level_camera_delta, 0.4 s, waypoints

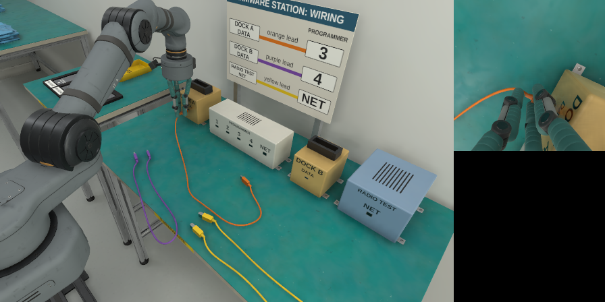R -165 558 894, -4 100 -4, -38 2 92, 16. Base. Camera 611, 0 64 77, 100 0 0

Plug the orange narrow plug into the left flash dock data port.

R510498510500500500494 B500500500
